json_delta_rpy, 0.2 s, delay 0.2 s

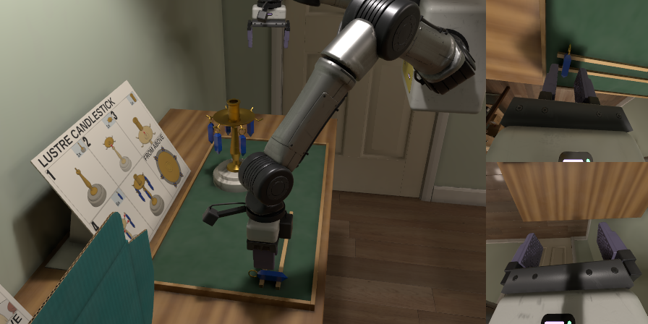R 494 -3 287, 2 3 -100, 99 15 3, 94. L 393 686 78, 0 0 -100, -1 -100 0, 30. Base. Camera 286 1350 676, 18 -84 -50, -98 -20 -3

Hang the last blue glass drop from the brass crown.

{"left": {"position": {"x": -2.6, "y": 0.1, "z": -14.1}}}
